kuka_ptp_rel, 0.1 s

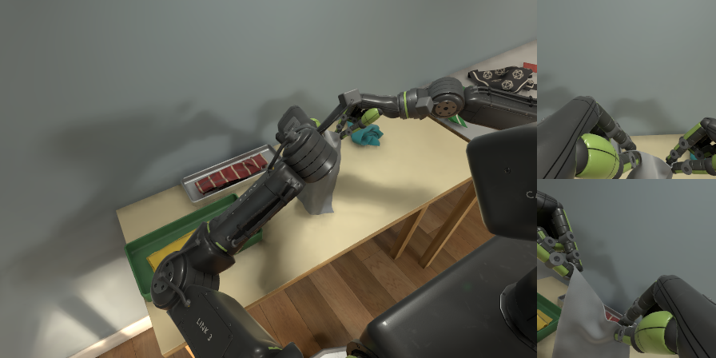R joints 66 73 -62 119 83 -32 33, 489 -183 1026, 19 55 -81, 88 28 39, 0, tips 15 42 126, 17 54 126, 6 45 63, -10 43 56, -22 42 51. L joints 64 13 -53 120 26 -88 98, 476 -91 1081, 23 -69 -68, -97 -16 -17, 0, tips 14 -38 125, 16 -52 126, 6 -45 63, -10 -43 56, -22 -42 51. Torso joints 377. Base. Camera 53 259 1515, 59 -32 -74, -50 -87 -2

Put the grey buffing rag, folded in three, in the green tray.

R: PTP_REL {A1 -0.15, A2 0.01, A3 -0.02, A4 0.17, A5 -0.37, A6 0.15, A7 0.72}
L: PTP_REL {A1 0.25, A2 -0.18, A3 -0.12, A4 0.01, A5 -0.22, A6 -0.39, A7 0.06}
